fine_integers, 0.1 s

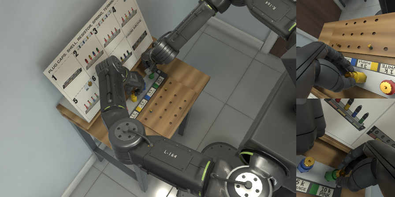R 532 -90 85, -19 5 -98, 94 -27 -19, 11, tips 12 27 105, 20 50 106, 6 50 105, -8 34 52, -18 34 47. L 531 30 84, 12 15 -98, 64 75 19, 10, tips 12 -27 105, 20 -49 106, 5 -51 106, -8 -34 51, -18 -34 46. Base. Camera 187 399 1189, 24 -32 -92, -83 -56 -2
53199,-8952,8487,-23806,-18025,1822,1065,1175,2675,10468,2035,5031,10570,562,4970,10540,-847,3439,5160,-1805,3401,4651,53130,2963,8424,10631,28782,2770,1006,1206,-2714,10506,2040,-4864,10610,538,-5095,10584,-807,-3441,5137,-1801,-3417,4644,0,0,0

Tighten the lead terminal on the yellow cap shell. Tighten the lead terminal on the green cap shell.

53150,-8925,8410,-18110,-24077,2488,1378,1176,2519,10467,2023,5168,10558,561,5224,10536,-855,3415,5180,-1777,3407,4656,53174,3036,8438,2570,30988,2996,1367,1207,-2523,10500,2037,-5115,10604,538,-5348,10579,-812,-3454,5128,-1781,-3418,4637,3,3,2
